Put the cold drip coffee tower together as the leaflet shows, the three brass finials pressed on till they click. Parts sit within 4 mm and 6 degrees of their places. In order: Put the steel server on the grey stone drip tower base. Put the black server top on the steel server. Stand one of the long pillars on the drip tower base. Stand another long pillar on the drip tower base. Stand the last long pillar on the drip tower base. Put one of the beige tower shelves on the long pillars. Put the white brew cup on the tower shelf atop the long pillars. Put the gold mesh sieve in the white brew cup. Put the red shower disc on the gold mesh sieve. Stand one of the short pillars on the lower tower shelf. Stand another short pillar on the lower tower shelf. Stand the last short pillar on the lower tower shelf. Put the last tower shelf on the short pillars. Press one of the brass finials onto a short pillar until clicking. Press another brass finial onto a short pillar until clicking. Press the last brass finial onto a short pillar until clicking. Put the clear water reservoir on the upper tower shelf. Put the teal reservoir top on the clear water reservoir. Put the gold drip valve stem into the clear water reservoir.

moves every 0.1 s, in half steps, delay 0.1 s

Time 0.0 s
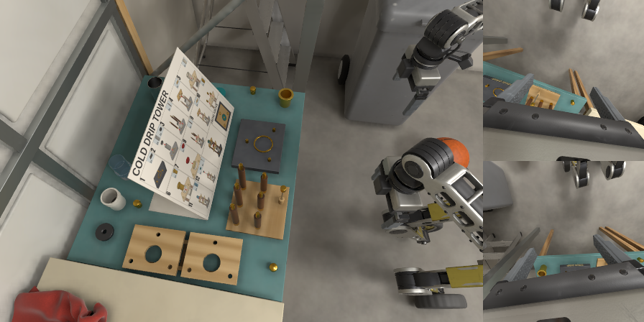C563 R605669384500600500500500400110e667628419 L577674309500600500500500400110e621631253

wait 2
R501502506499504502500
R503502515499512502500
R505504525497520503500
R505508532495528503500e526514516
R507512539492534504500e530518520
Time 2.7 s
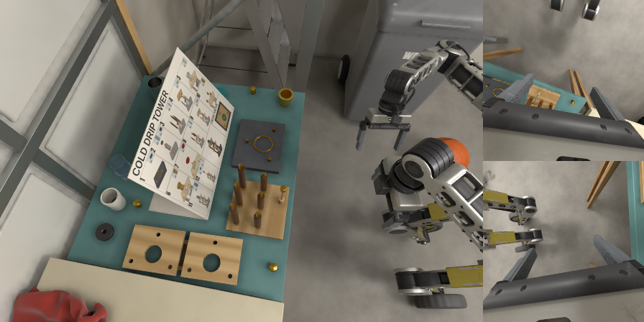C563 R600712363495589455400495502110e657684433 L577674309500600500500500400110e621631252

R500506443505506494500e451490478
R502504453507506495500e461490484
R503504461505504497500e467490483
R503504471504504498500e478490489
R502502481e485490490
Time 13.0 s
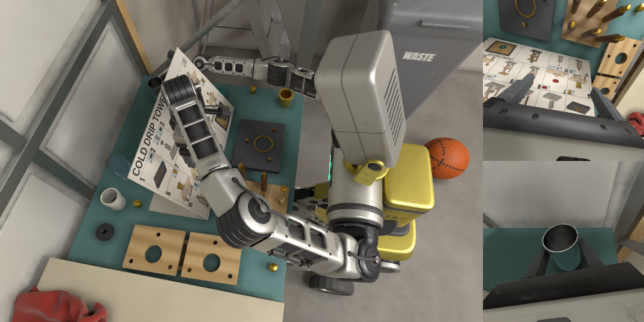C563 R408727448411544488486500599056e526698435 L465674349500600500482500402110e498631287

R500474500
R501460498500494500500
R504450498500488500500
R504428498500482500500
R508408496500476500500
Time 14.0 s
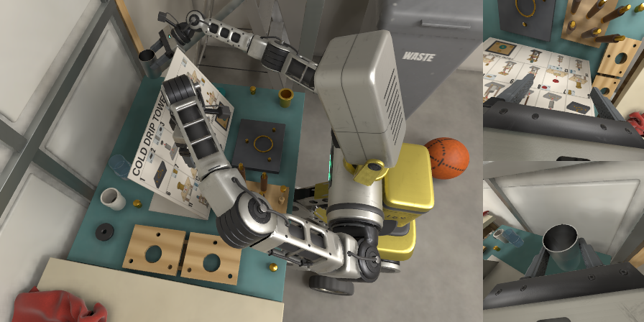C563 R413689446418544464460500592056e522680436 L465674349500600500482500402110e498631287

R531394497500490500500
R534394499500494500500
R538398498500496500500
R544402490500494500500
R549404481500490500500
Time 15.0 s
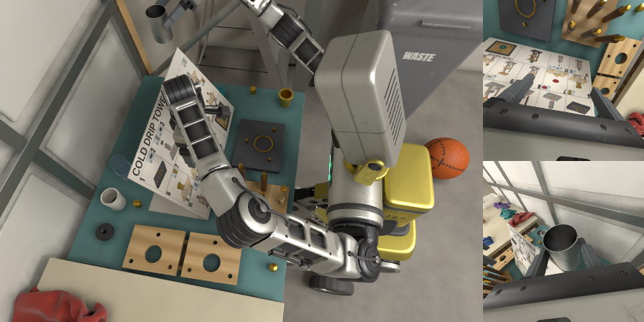C563 R438642433430544443437500577056e529659440 L465674349500600500482500402110e498631287

R559504419500462500500
R559516422498460499500
R563522423497460500500
R569526425497462500500
R574528429498462499500
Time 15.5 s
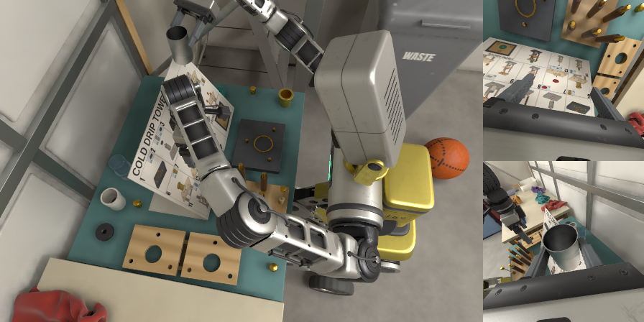C563 R455644412454544423414500551056e533666445 L465674349500600500482500402110e498631287

R581534432500460500500
R588540437500460500500
R594542445498462499500
R596546452498466499500
R597552458500466500500
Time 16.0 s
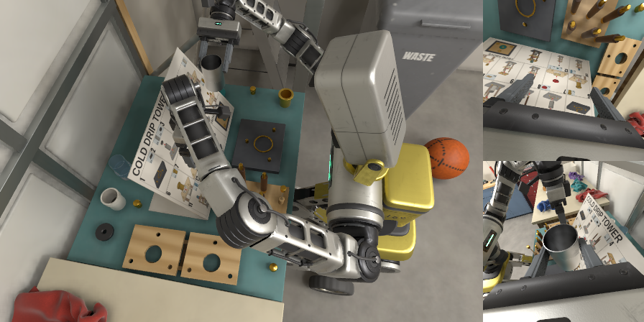C563 R478654395483544412402500519056e539677450 L465674349500600500482500402110e498631287

R594558464500466500500
R587570470498464499500
R577580475498462499500
R563590479498462499500e529530506
R551598485500462500500
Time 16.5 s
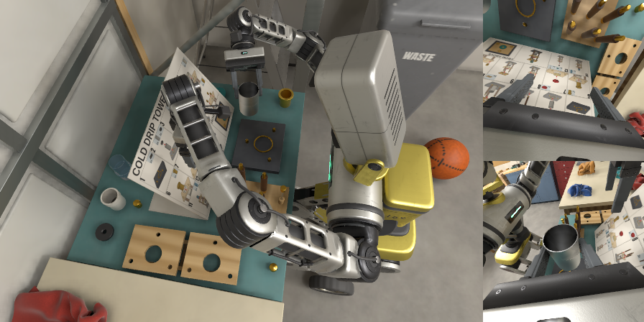C563 R501673387513544411401500486056e551688454 L465674349500600500482500402110e498631287

R542602490500462500500
R533604494500462500500
R524600496500464500500
R516592500500468500500
R510574500500476500500
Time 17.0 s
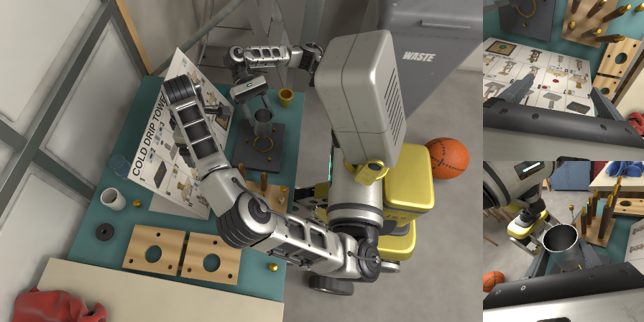C563 R511700385542544421412500453056e552698452 L465674349500600500482500402110e498631286

R506554502500484500500
R502536501500492500500
R500524500
R500516500
R500510500
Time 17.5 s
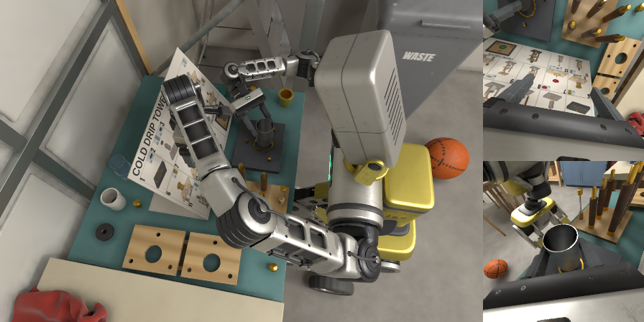C563 R512712385550544425417500444056e551704449 L465674349500600500482500402110e498631286

R500506500
hold
hold
R500498500
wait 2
R499500502
R496504502503500500500
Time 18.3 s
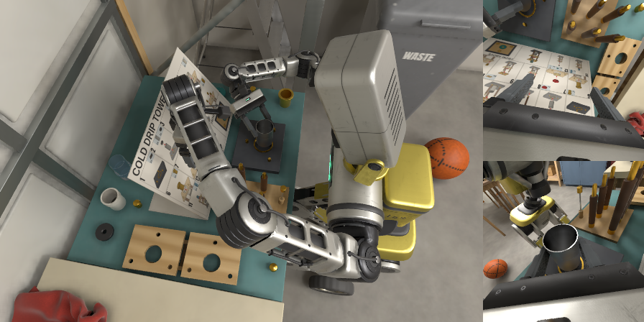C563 R512713385550544425417500444056e551704449 L465674349500600500482500402110e498631286

R497508500
R500510500
R500512500
R500512500
R500510500
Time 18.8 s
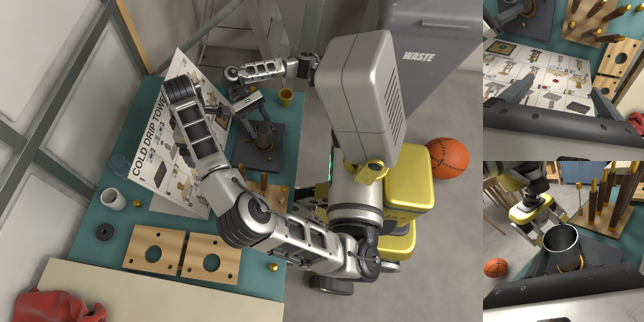C563 R511716385550545426417501444056e551705449 L465674349500600500482500402110e498631286

R500510500
R500512500
R500512500
R500510500
R500510500
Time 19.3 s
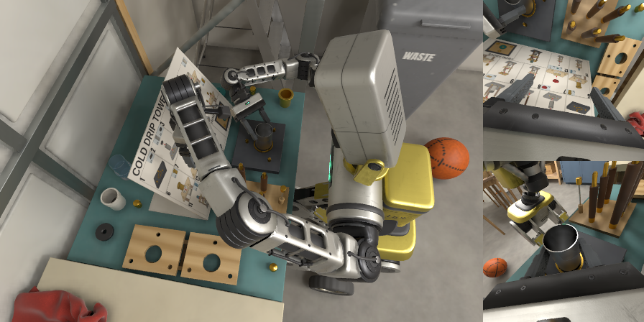C563 R512719385550545426417501444056e551706449 L465674349500600500482500402110e498631286

R500510500
R500508500
hold
hold
R500500500500500500520
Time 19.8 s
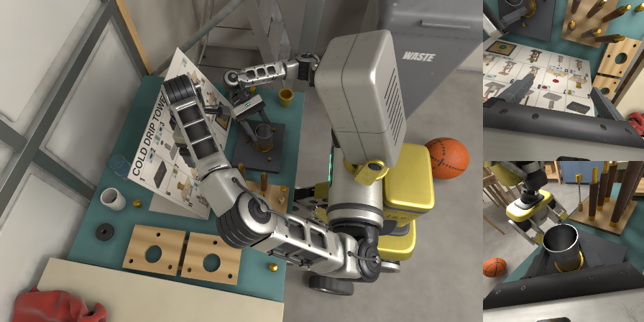C563 R512721385550545426417500444056e552706448 L465674349500600500482500402110e498631286

hold
hold
hold
R500492500
R500478500
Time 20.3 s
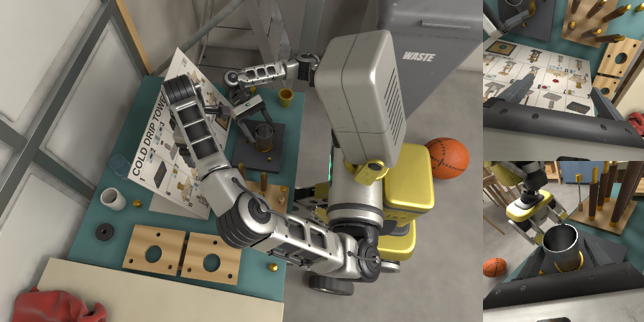C563 R512720385550544426417501444076e552706448 L465674349500600500482500402110e498631286

R500464500
R500458500
R501454496502504501500
R502450488503508503500e501474511
R503454477507514504500
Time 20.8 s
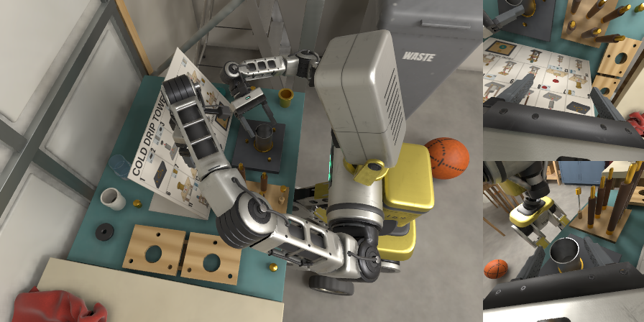C563 R512710384548546425416500446076e551704449 L465674349500600500482500402110e498631286

R506466464511518506500
R510478456511522506500
R514488457512524505500
R521494471510522503500
R530494491506520502500
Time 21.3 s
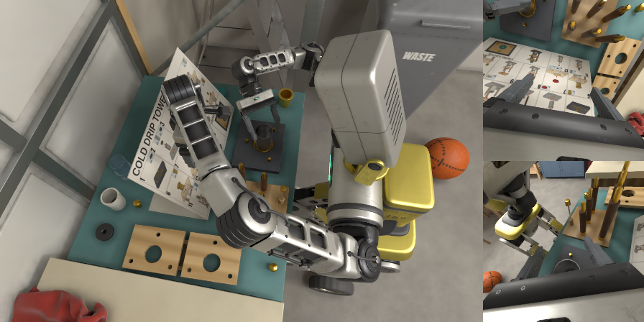C563 R515703374532555423407501463076e554698453 L465674349500600500482500402110e498631286

R538492510502518501500
R542488527499516502500
R539488534497514500500
R527492527498508499500
R516496515498504499500
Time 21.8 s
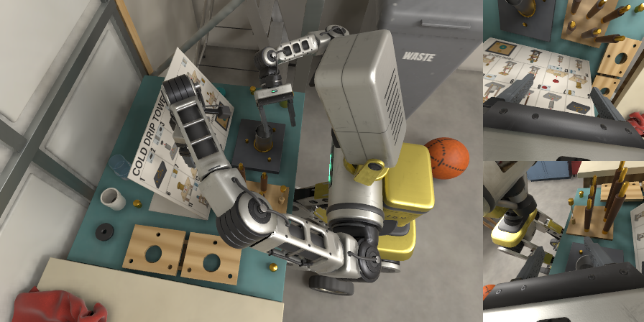C563 R525700379519557420403500478076e573687459 L465674349500600500482500402110e498631286

R510496510
R510496510500502500500
R510496513500504500500
R511494514
R511494514498504499500
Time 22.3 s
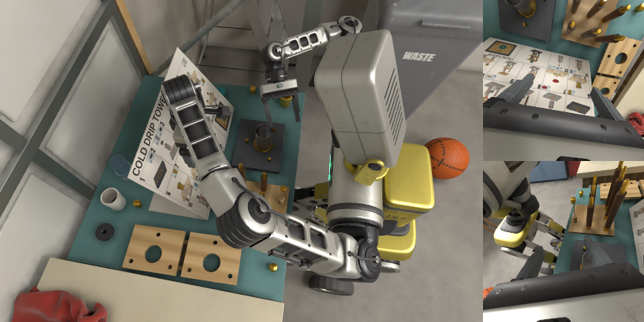C563 R528699383516556419402500481076e582679459 L465674349500600500482500402110e498631286

R513494516
R512492517500504500500
R512488520500506500500
R515484525500508500500
R518478535503512500500
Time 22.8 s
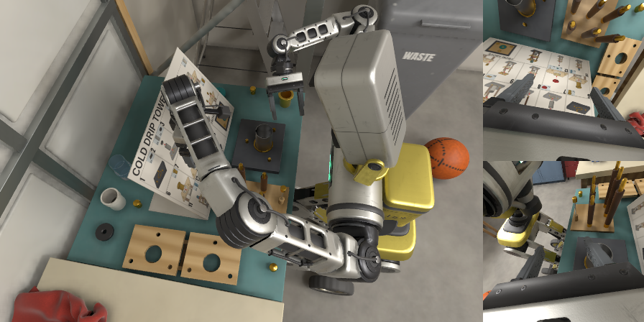C563 R531697388513555418401501485076e590669458 L465674349500600500482500402110e498631286

R515466548507516501500
R511466550507516501500
R508480540506514499500
R503498528506510499500
R502514517504508501500
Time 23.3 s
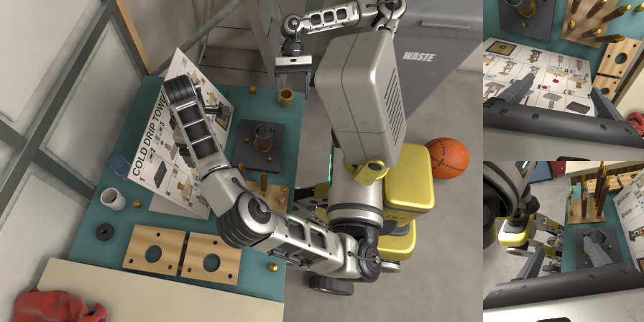C563 R534690399501560420400500499076e604655451 L465674349500600500482500402110e498631286

R502520507
hold
R500502500501500498500
hold
hold
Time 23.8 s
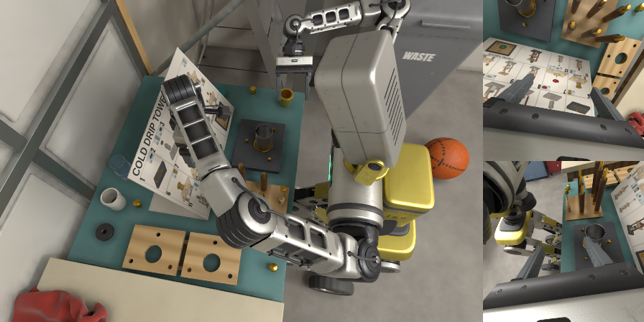C563 R534693401499561421400501501076e607653450 L465674349500600500482500402110e498631286

B499500498
B499500491
R500500500 B498500479
B498500467
L502500501 B497500456
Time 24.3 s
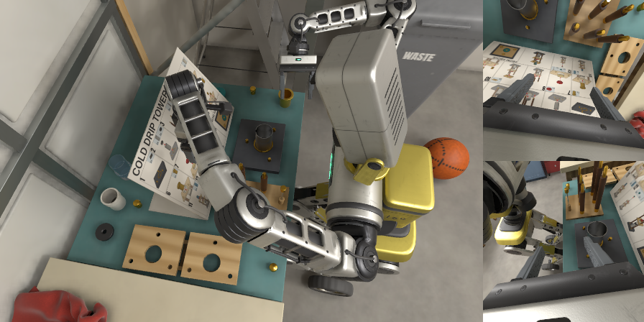C563 R538693402496561421400501506076e611653449 L467674354500600500478500402110e498631289

L500500503 B496500447
R502500501 B495500439
L502500501 B495501432
B495501427
B495500424
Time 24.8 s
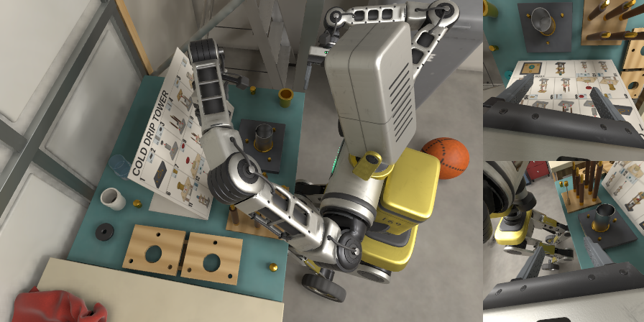C563 R558693409478561424404501528076e637653439 L478674378500600500457500410110e493631307

B494500423
B494500424
B495501426
B495501430
B495500436
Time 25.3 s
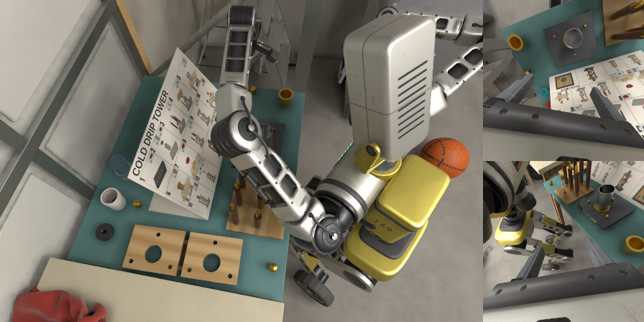C563 R585693411457561433416501554076e669653417 L499674404500600500433500426110e494631331

B496500444
B497500453
B497500463
L498500499 B498500474
B499500486
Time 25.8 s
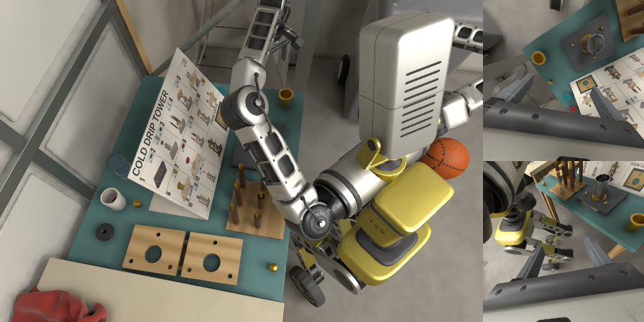C563 R602693408446561442427501569076e687653396 L517674417500600500420500440110e498631348

R497500500 L496500499 B497500498
B486500511
B471499524
B457499536
B448498543
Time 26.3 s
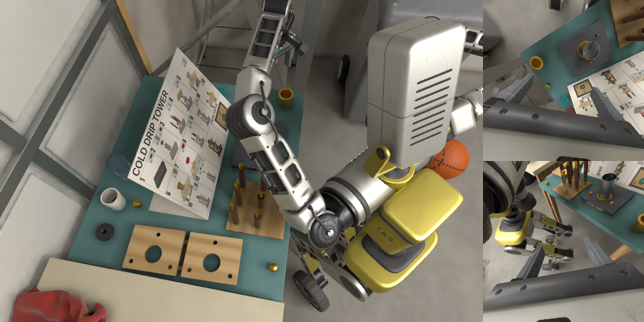C563 R604693402448561440425501566076e690653393 L518674408500600500422500437110e501631342

R498500499 L500500497 B445498545
B447498543
B455498537
B468499527
B484500514
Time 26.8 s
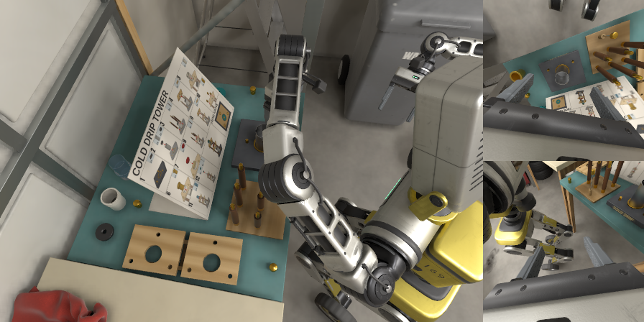C563 R610693383458561433416501554076e696654387 L524674375500600500433500426110e517631306

L499502504
R500500503
hold
hold
hold
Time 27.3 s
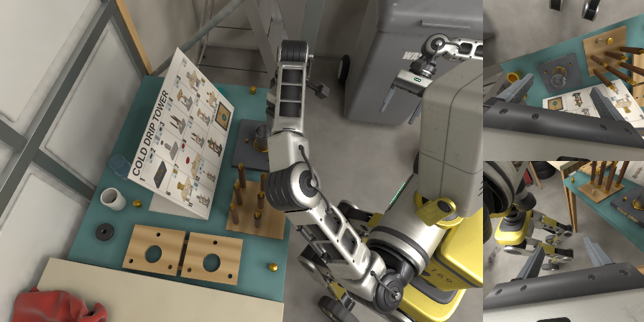C563 R610693381459561432415501553076e697653387 L524674373500600500434500425110e520631302

hold
B505500503
B516500509
B531500518
B544501526
B553502531
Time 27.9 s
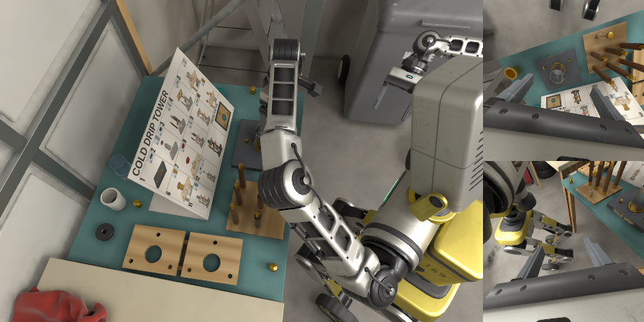C563 R603693386461561431414500550076e690653393 L518674375500600500436500423110e515631304

B556502532
L498500499 B553501530
R500500500 B545501526
B533501519
L503498500 B517500511
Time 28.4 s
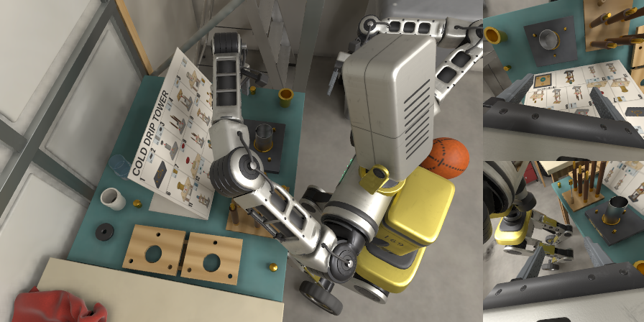C563 R570693402469561427408501540076e656653419 L486674381500600500445500416110e493631310

hold
hold
hold
hold
hold
